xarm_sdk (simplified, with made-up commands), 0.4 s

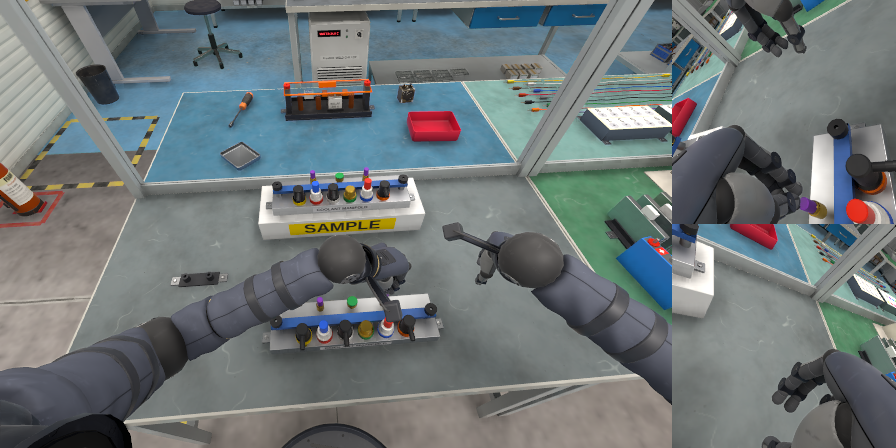R 480 -239 151, 0 0 -100, 92 -38 0, 30, tips 15 24 124, 23 69 125, 6 70 125, -10 40 66, -21 39 60. L 440 -56 106, 2 -2 -100, -67 74 -3, 0, tips 16 -43 125, 24 -51 126, 6 -49 125, -10 -42 58, -21 -41 53. Base. Camera 125 10 694, 62 8 -78, 14 -99 0
right.set_servo_cartesian([480.2, -238.9, 150.9, 180.0, 0.0, 67.7])
right.set_gripper_position(265)
right.move_thumb(14.6, 24.4, 124.1)
right.move_index(23.4, 69.1, 125.2)
right.move_middle(6.3, 69.6, 125.1)
right.move_ring(-10.2, 40.3, 66.0)
right.move_little(-21.1, 39.3, 59.8)
left.set_servo_cartesian([440.0, -55.9, 105.5, -178.1, 0.1, -137.7])
left.set_gripper_position(0)
left.move_thumb(16.0, -42.7, 124.6)
left.move_index(23.6, -51.4, 125.6)
left.move_middle(6.0, -48.6, 125.1)
left.move_ring(-9.8, -42.2, 57.9)
left.move_little(-21.2, -40.9, 52.6)
base.move(0.0, 0.0, 0.0)

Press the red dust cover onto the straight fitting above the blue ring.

right.set_servo_cartesian([480.0, -238.8, 150.6, 180.0, 0.0, 67.7])
right.set_gripper_position(267)
right.move_thumb(14.8, 24.2, 124.1)
right.move_index(23.7, 69.6, 125.1)
right.move_middle(6.3, 69.5, 125.1)
right.move_ring(-10.3, 39.9, 65.2)
right.move_little(-21.5, 39.3, 59.1)
left.set_servo_cartesian([440.2, -56.1, 111.4, -178.1, 0.0, -137.7])
left.set_gripper_position(3)
left.move_thumb(14.9, -43.7, 124.1)
left.move_index(23.5, -52.2, 125.5)
left.move_middle(6.2, -50.8, 125.4)
left.move_ring(-10.8, -42.0, 58.7)
left.move_little(-20.7, -40.7, 53.2)
